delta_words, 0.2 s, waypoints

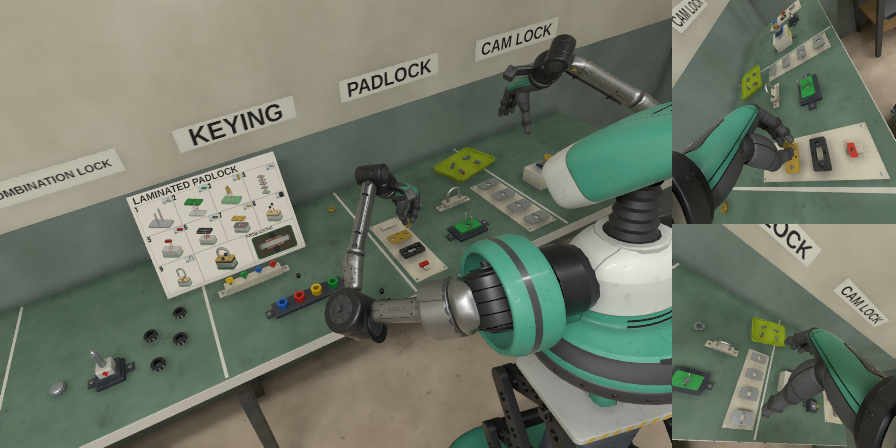R 404 537 1030, 0 100 0, -22 0 98, 96, tips 15 -12 123, 21 106 124, 4 106 125, -13 107 122, -28 104 102. L 102 729 902, 0 100 1, -73 1 -68, 5, tips 15 -36 124, 23 -55 125, 6 -57 125, -10 -43 56, -22 -41 51. Camera 1701, -8 62 78, 99 13 0

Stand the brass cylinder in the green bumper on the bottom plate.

R right 0 tipaway 0 L right 52 away 16 cw 4 close 5t501492498i499505498m500505498r500500500l500500500
